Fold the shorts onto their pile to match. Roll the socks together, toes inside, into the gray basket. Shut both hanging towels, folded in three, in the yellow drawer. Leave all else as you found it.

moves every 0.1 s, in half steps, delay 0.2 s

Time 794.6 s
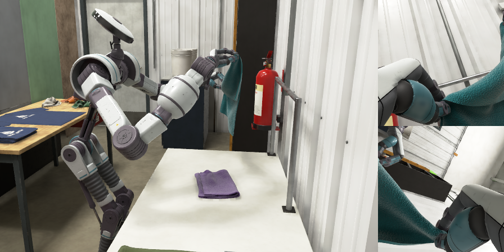C515 R554525668593495538463461585000t519550653i530563655m506562653e440607578 L552576747566553447442581509000t529442652i530426658m507448649e441604871

R496480512476512490500 L492522484494500500500
R496480512476512492500 L492522482494500500500
R498482510476510492500 L492522482
R496482512478510494500 L492520482496500498500
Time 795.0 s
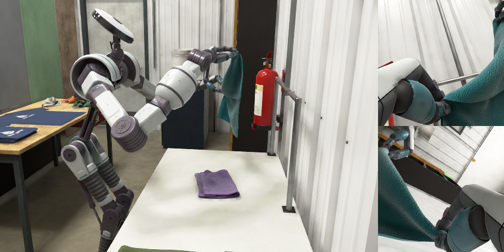C515 R553521670595493531468479592000t519550652i530563655m506562653e440596573 L551581743565551444442581507000t529442652i530426658m507448649e440611867

R498486514478510494500 L492520482494500498500
R498486514478510494500 L492520480494500500500
R498486514478510494500 L492518480496498500500
R496486514478510494500 L492518480496498500500
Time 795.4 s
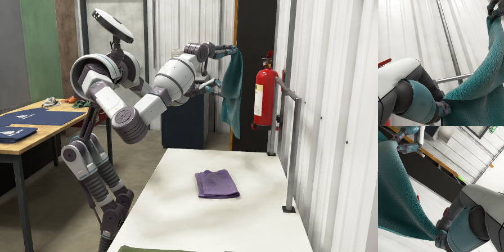C515 R553518672597493525474495597000t519551652i530563655m506562653e442586570 L549585739566549443442582504000t529442652i530426658m507448649e438619863

R496486514480510496500 L492520480496500500500e492532476
R498486514480508496500 L494518480496500498500e492528478
R498486516480508496500 L494516480494500498500e492530476
R498490516480508496500 L492518480e490534474
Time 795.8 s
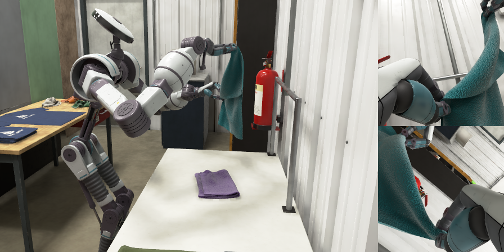C515 R552515675598492520481510598000t519551652i530563655m506562653e444579569 L548589735566548442442582501000t529442652i530426658m507448649e437626858

R498490516482510496500 L492518480496500500500
R498490514482510498500 L494514482496500500500
R498490514482508498500 L494514482494500500500
R498490514484508498500 L494516482
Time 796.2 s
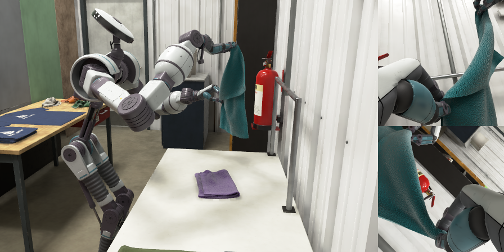C515 R552513678599491515488523596000t519551652i530563655m506563653e448574571 L546592731566545441443582499000t529442652i530426658m507448649e435632852

R498492516484508498500 L494516482496498500500
R498492514486508498500 L496512484
R498496510490506498500 L496508490498500500500
L498504496
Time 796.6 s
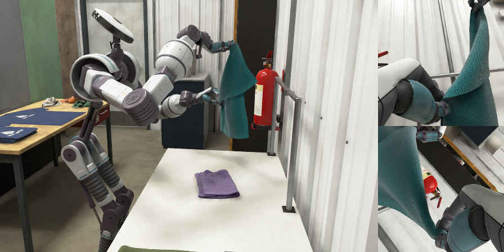C515 R552511681599491510493534594000t519551652i530563655m506563653e453569573 L545595727567544440443582496000t529442652i530426658m507448649e433638847

R500500500
hold
hold
hold
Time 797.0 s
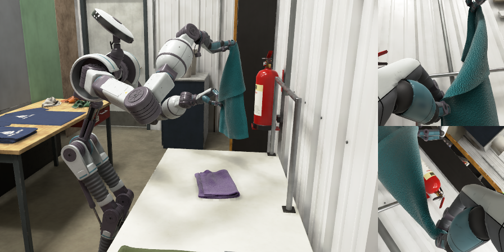C515 R552511681599491508496537593000t519551652i530563655m506563653e454567574 L545596727567543439443582496000t529442652i530426658m507448649e433640845

hold
hold
hold
hold
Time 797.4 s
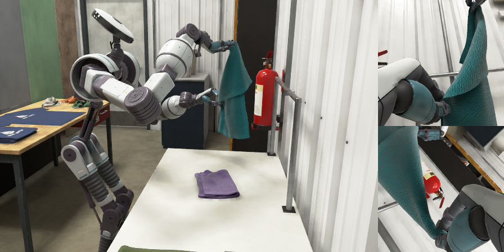C515 R552511681599491508495537593000t519551652i530563655m506563653e454567574 L545596727567543439443582496000t529442652i530426658m507448649e433640845

hold
hold
hold
hold
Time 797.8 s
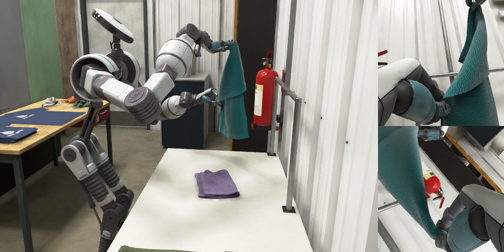C515 R552511681599491509495537593000t519551652i530563655m506563653e454567574 L545596726567543439443582496000t529442652i530426658m507448649e433640845

hold
hold
hold
hold
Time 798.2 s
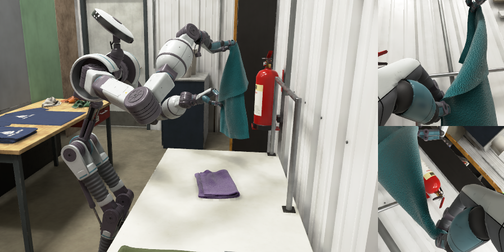C515 R552511681599491509495537593000t519551652i530563655m506563653e454567574 L545596727567543439443582496000t529442652i530426658m507448649e433640845

hold
hold
hold
hold
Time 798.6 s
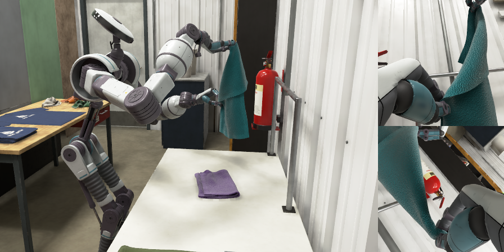C515 R552511681599491509495537593000t519551652i530563655m506563653e454567574 L545596727567543439443582496000t529442652i530426658m507448649e433640845

hold
hold
hold
hold
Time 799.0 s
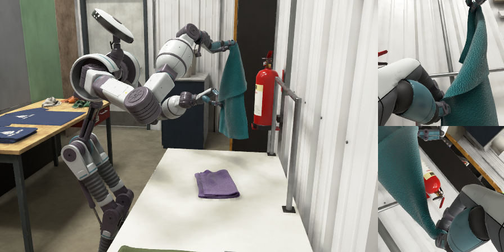C515 R552511681599491509495537593000t519551652i530563655m506563653e454567574 L545596727567543439443582496000t529442652i530426658m507448649e433640845

hold
hold
hold
hold
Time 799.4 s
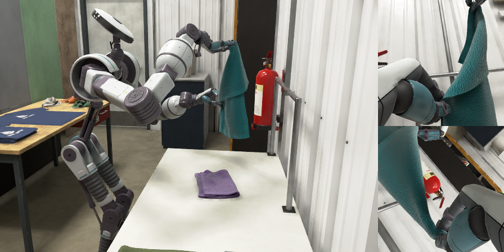C515 R552511681599491509495537593000t519551652i530563655m506563653e454567574 L545596726567543439443582496000t529442652i530426658m507448649e433640845

hold
hold
hold
hold
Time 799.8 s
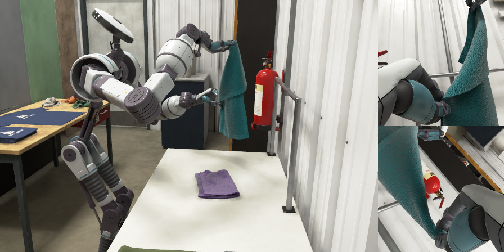C515 R552511681599491509495537593000t519551652i530563655m506563653e454567574 L545596726567543439443582496000t529442652i530426658m507448649e433640845

hold
hold
hold
hold
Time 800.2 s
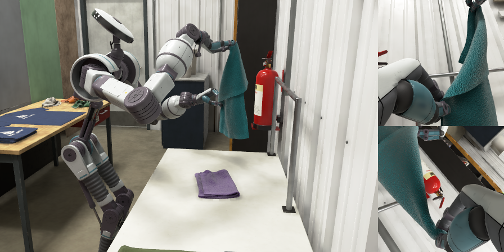C515 R552511681599491509495537593000t519551652i530563655m506563653e454567574 L545596726567543439443582496000t529442652i530426658m507448649e433640845

hold
hold
hold
hold
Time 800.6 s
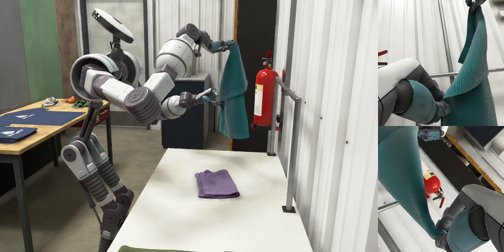C515 R552511681599491509495537593000t519551652i530563655m506563653e454567574 L545596726567543439443582496000t529442652i530426658m507448649e433640845

hold
hold
hold
hold
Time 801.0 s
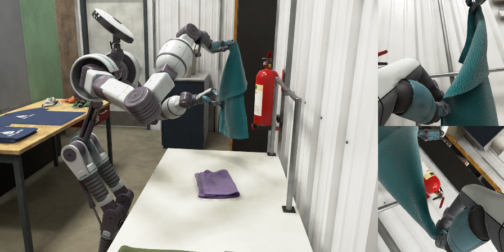C515 R552511681599491509495537593000t519551652i530563655m506563653e454567574 L545596726567543439443582496000t529442652i530426658m507448649e433640845

hold
hold
hold
hold
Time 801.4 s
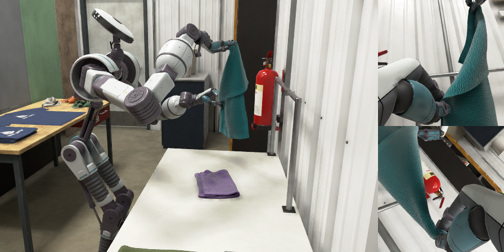C515 R552511681599491509495537593000t519551652i530563655m506563653e454567574 L545596726567543439443582496000t529442652i530426658m507448649e433640845

hold
hold
hold
hold
hold
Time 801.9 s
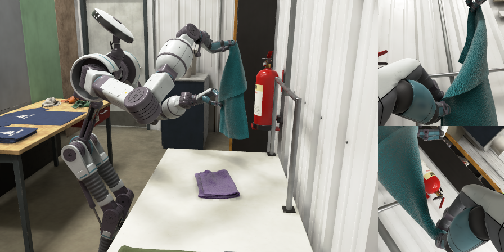C515 R552511681599491509495537593000t519551652i530563655m506563653e454567574 L545596726567543439443582496000t529442652i530426658m507448649e433640845

hold
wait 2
L500502496t496475488i498532488m500498501
L502504494t494497496i499514494m499484504
L502506490t492522501i499490499m499467506
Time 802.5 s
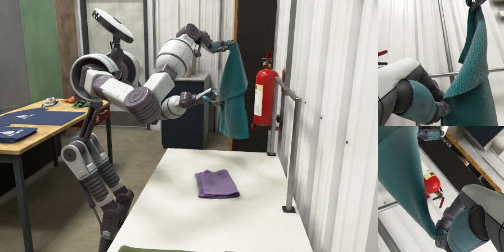C515 R552511681599491509495537593000t519551652i530563655m506563653e454567574 L545596726567543439443582496000t529442652i530426658m507448649e433640845

L502506490t492529501i499487497m499464504
L502508490498500500500t494534501i500478498m500475502
L502506492t498519500i500486498
L500506494t500507500i500494500
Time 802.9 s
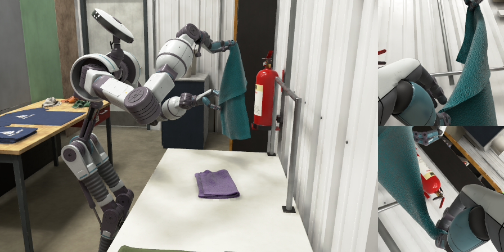C515 R552511681599491508495537593000t519551652i530563655m506563653e454567574 L545597725567543439443582496030t522465653i530417655m506413654e433642843

L500502494500498502500
L500504494498498502500
hold
L500502498
